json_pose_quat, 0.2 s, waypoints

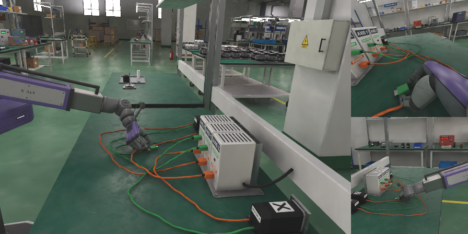R 652 257 14, 70 8 -70, 12 -99 0, 17, tips 16 21 123, 15 69 123, 7 36 87, -9 33 80, -18 32 71. Base. Camera 996 -693 499, -23 92 -32, 97 25 4
{"arm": {"position": [0.652, 0.257, 0.014], "rotation": [0.023, -0.922, -0.054, -0.383], "gripper": 0.017, "thumb": [0.016, 0.021, 0.123], "index": [0.015, 0.069, 0.123], "middle": [0.007, 0.036, 0.087], "ring": [-0.009, 0.033, 0.080], "little": [-0.018, 0.032, 0.071]}, "base": [0.000, 0.000, 0.000]}

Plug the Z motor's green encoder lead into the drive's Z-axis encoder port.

{"arm": {"position": [0.653, 0.256, 0.012], "rotation": [0.021, -0.923, -0.057, -0.381], "gripper": 0.012, "thumb": [0.012, 0.025, 0.122], "middle": [0.007, 0.036, 0.086], "ring": [-0.008, 0.032, 0.078]}}
